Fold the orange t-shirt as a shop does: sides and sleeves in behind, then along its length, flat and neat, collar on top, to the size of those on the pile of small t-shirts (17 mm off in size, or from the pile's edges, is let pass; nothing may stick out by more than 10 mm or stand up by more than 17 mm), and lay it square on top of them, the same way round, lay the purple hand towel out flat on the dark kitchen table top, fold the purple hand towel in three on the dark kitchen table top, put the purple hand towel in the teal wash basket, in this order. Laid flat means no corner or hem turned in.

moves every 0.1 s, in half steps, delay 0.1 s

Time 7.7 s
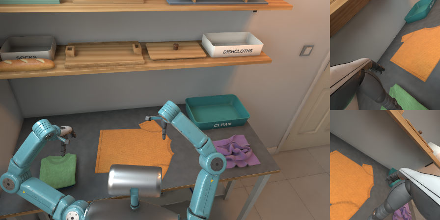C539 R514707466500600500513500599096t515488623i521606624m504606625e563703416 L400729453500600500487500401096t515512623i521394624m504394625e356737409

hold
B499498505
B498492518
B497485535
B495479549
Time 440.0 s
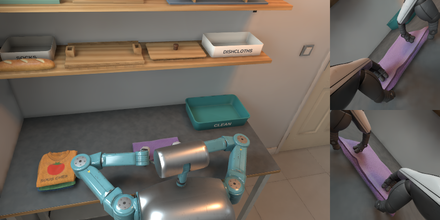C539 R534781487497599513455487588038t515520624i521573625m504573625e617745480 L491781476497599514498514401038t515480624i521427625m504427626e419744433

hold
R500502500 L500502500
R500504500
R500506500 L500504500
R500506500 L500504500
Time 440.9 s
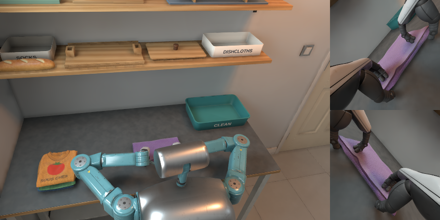C539 R534783487497599513455487588038t515520624i521573625m504573625e617746480 L491782476497599514498514401038t515480624i521427625m504427625e419744433

hold
L500502500i499499500m500499500
Rt500502500i500499500m500498500 Lt500497500i500503500m500502500
Rt500504500i500496500m500495500 Lt500495500i500505500m500505500
R499502503t500504500 L499502503t500495500i500505500
Rt500504500i500496500m500495500 Lt500495500i500506500m500505500
Rt500503500i500496500m500495500 Lt500495500i500506500m500505500
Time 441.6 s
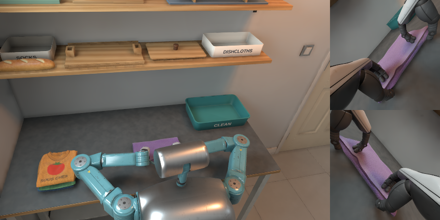C539 R534783487496599513455487588032t515523624i521571625m504570625e617746480 L491782476497599514498514401031t515476625i521429626m504430625e419745433

Rt500503500i500496500m500495500 Lt500496500i500507500m500505500
Rt500503500i500495500m500494499 Lt500495500i500508500m500506500
R501506497t500503500i500495500m500494499 L499504498t500496500i500509499m500506499
Rt500503501i500494500m500494500 Lt500496500i500510499m500506499
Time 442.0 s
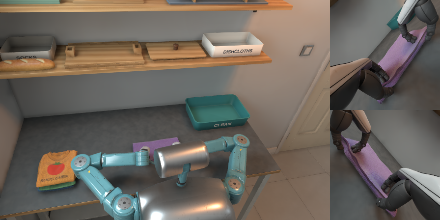C539 R534782487496599513455487588026t515527624i521568626m504567626e617746480 L491782477497599514498514401022t515471625i521434627m504434626e419745433

Rt500503501i500493500m500494500 Lt500495500i500505499m500506500
Rt500504500i500492499m500499499 Lt500495500m500506500
R501506497t500506500i500491499 Lt499495500m500506500
Rt499507499i500496499 Lt499495500m500505499
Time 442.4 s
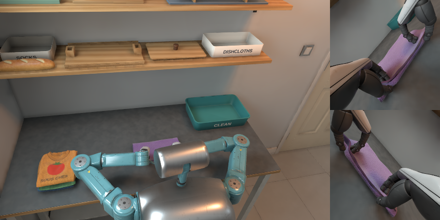C539 R534782487496599514455486588019t516530625i521564626m504564626e617746480 L491782477497599514498514401012t516466625i522438627m504439626e419745433

Lt499494500m500502499
Rt499506499 Lt500493499
Lt500492499
R502504499t499505500 Lt500492499
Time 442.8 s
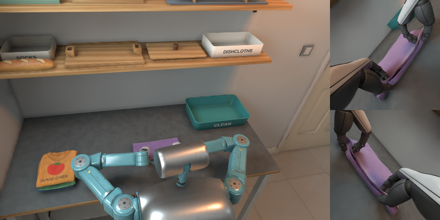C539 R534782487496599513455486588014t516535625i522564626m504565625e617746480 L491782477497599514498514401008t516462625i522438626m504439627e419745433

Rt499505500 Lt500496499i499505499m500504499
R502506499t499505500 L500504500t500490496i499510497m500507497
Rt499507499 Lt501482492i499516495m500510496
Rt499508499 Lt502477490i499518494m501511496
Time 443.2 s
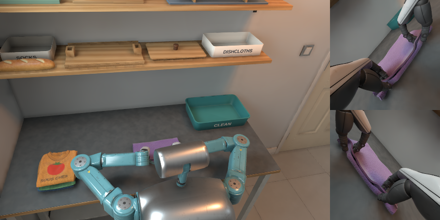C539 R534782487496599513455487588011t516538625i522564626m504565625e617746480 L491782477497599514498514401006t516459625i521438626m504439627e419745433

Rt499506498i499494498 Lm501510496
R502504499t499512495i499488497m500496499
Rt500520492i499483495m501493498
Rt501521491i499482494
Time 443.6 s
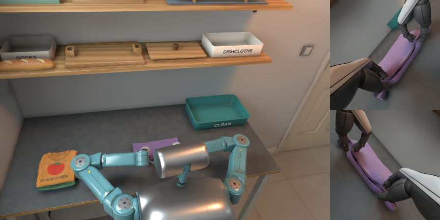C539 R534782487496599513455487588007t517542625i521563626m504565625e617746480 L491782477497599514498514401003t516459625i522440626m504441626e419745433

R501506502m500494498
L500506500
hold
R501504502 L501504502
L499504503
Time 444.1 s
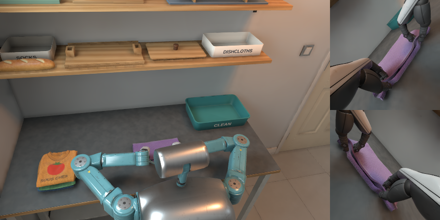C539 R534782487496599513455487588003t517544624i521563626m504562625e617746480 L491782477497599514498514401003t516459625i522440626m504441626e419745433

R501506504
R500506504 L499504503
hold
R501504504 L500506504
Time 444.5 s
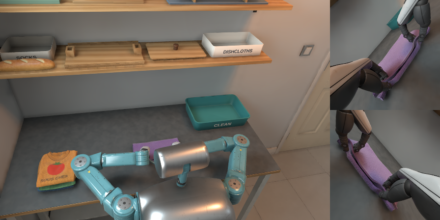C539 R534782487496599513455487588003t517544624i521562626m504561624e617746480 L491782477497599514498514401003t516459625i522441626m504441626e419745433

R500504504
L500504504
R500506504
hold
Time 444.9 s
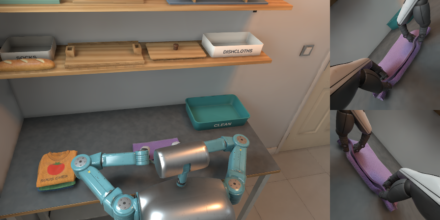C539 R533782488496599513455487588002t517544624i521562626m504561624e617746481 L491782477497599514498514401003t516459625i522441626m504441626e419745433

hold
R501504504
hold
hold
R501506504
L499502503
hold
L499504503
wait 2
R501496504 L500496504
R500488504 L500488504
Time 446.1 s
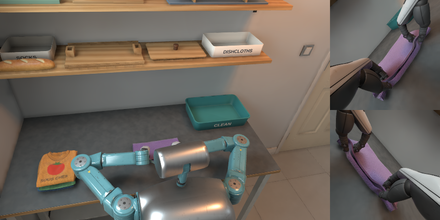C539 R533782488496599513455487588002t517544624i521562626m504561624e617746481 L491781478497599514498513401003t516459625i522441626m504441626e419744434

R500480506501500497500 L500480504
R500476506 L500476506
R498472507 L498474507
R498472507 L498474507
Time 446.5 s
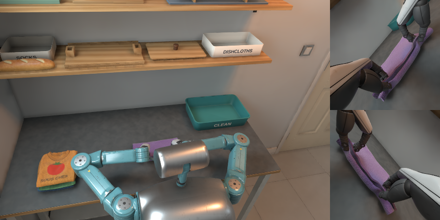C539 R533778489498599513455487588002t517544624i521562626m504561624e616744481 L491777479497599513498513401003t516459625i522441626m504441626e420743434

R497472510503500501500 L497474510
R497474510 L498472511
R498474511 L498474511503500501500
R498476511502500499500 L498476511
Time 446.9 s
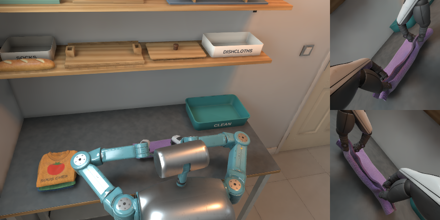C539 R533772491497599514455486588002t517544624i521562626m504561624e616741481 L490772481497599514498514401003t516459625i522441626m504441626e420740434

R498480511 L498478511
R497482510 L497482510
R498490505
hold
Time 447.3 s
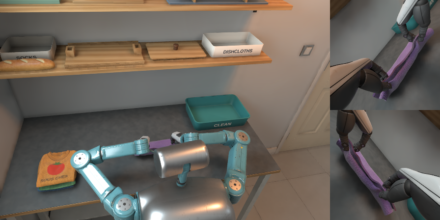C539 R532767493497599515455486588002t517544624i521562626m504561624e615739481 L490767483496599515498514401003t516459625i522441626m504441626e421737434

L500500500
hold
R500500500
hold
R501498502 L501498502
R498490507 L498490507
R497478516 L497478516502500499500
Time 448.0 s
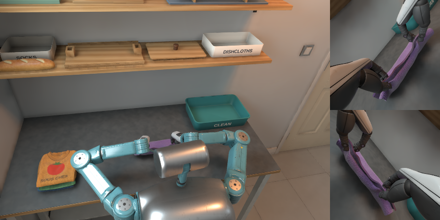C539 R532767494497599515455486588002t517544624i521562626m504561624e615738481 L490766484496599514498514401003t516459625i522441626m504441626e421737434

R495472521503500501500 L495472521
R494470524e497480499 L494470524e504480500
R494468525 L495468527503500501500
R493466528 L493466528
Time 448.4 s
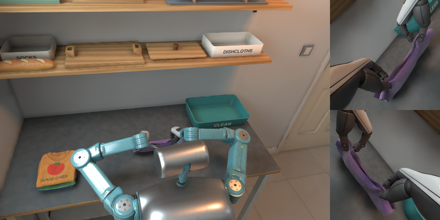C539 R531761498497599516455484588002t517544624i521562626m504561624e614735481 L489761488496599515498515401003t516459625i522441626m504441626e421735434

R494466530503500501500 L492466531
R493466532 L493466532
R492466535 L492466537502500499500
R491466540502500499500 L491468540
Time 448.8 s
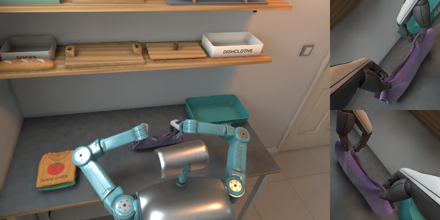C539 R529753506497599517455484588002t517544624i521562626m504561624e612732481 L487753496496599516498516401003t516459625i522441626m504441626e423731436

R492468541 L492468541503500501500
R492468541503500501500 L492468541
R493466539 L492468541
R493466539503500501500 L491466540502500499500
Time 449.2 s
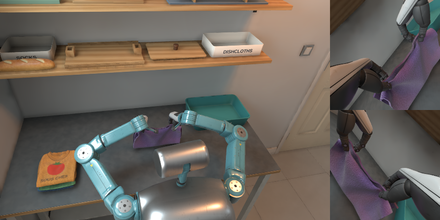C539 R528747514497598518455483588002t517544624i521562626m504561624e610730481 L485747504496598517498517401003t516459625i522441626m504441626e426729437

R493464534 L493464534
R494462530 L494462530504500500500e517476506
R494460525503500501500 L495460527
R494460525 L494458525
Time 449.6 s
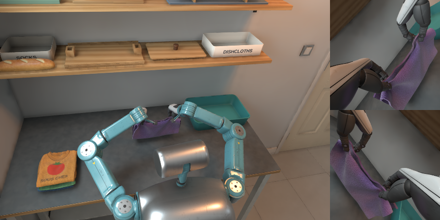C539 R526738522496598518455482588002t517544624i521562626m504561624e605725481 L483737512496598519498519402003t516459625i522441626m504441626e430724440

R496460523 L496460523
R494460519502500499500e485470493 L497460520
R495460517e485472493 L496460518503500501500
R497460514503500501500 L497460516
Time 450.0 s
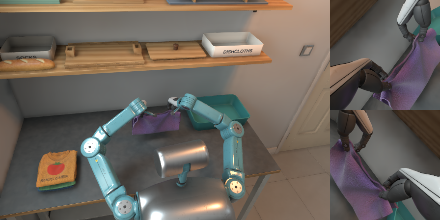C539 R525729526496598519455481587002t517544624i521562626m504561624e601720480 L483729516495598519498519402003t516459625i522441626m504441626e434720441

R499464513 L497464514
R498466511 L498468511
R498478507502500499500 L498478507
L501492502
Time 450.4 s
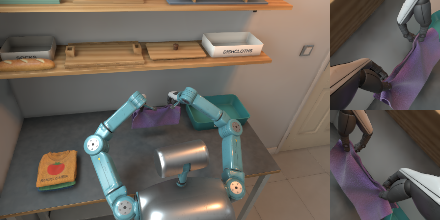C539 R524722528496598520455480587002t517544624i521562626m504561624e598717479 L482722519495598519498519402003t516459625i522441626m504441626e437717442

R501500502
hold
hold
hold
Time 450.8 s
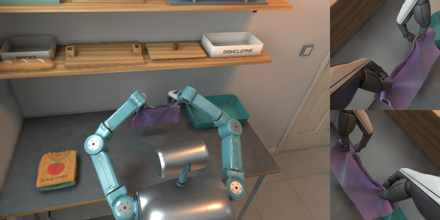C539 R524722529496598520455480587002t517544624i521562626m504561624e598717479 L482722519495598520498520402003t516459625i522441626m504441626e438716442

hold
hold
hold
hold
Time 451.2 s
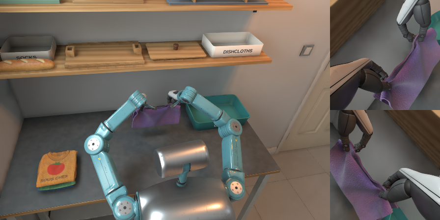C539 R524722529496598520455480587002t517544624i521562626m504561624e598717479 L482722519495598520498520402003t516459625i522441626m504441626e438716442

hold
hold
hold
hold
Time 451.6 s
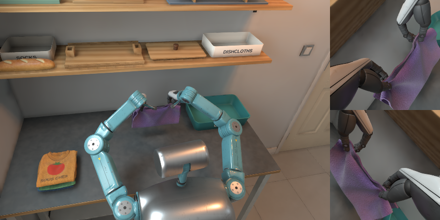C539 R524722529496598520455480587002t517544624i521562626m504561624e598717479 L482722519495598520498520402003t516459625i522441626m504441626e438716442

hold
hold
hold
hold
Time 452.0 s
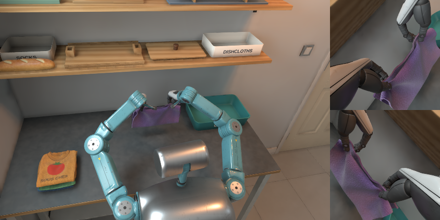C539 R524722529496598520455480587002t517544624i521562626m504561624e598717479 L482722519495598520498520402003t516459625i522441626m504441626e438716442

hold
hold
hold
B500499500
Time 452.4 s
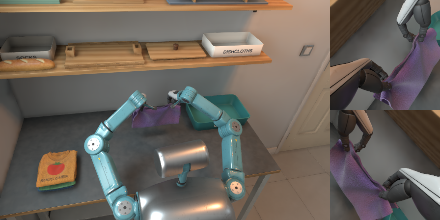C539 R524722529496598520455480587002t517544624i521562626m504561624e598717479 L482722519495598520498520402003t516459625i522441626m504441626e438716442

B500494500
B501486500
B502478500
B503469500
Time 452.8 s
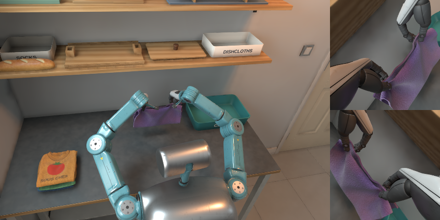C539 R528722530496598520455480587002t517544624i521562626m504561624e600717480 L486722520495598520498520402003t516459625i522441626m504441626e440716443

B504461501
B504455501
B505449501
B506443501
